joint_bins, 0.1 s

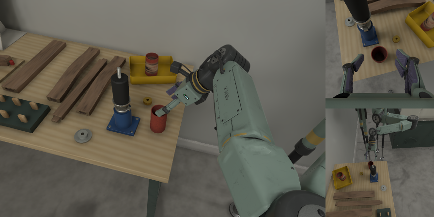R joints -38 99 88 141 116 74 -76, 596 -241 138, 47 -31 -83, -55 -84 0, 82. Torso joints 617. Base. Camera 691 218 625, -12 -66 -74, -99 10 8

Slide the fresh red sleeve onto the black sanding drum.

130 125 135 126 135 127 127 174 128 128 128 128
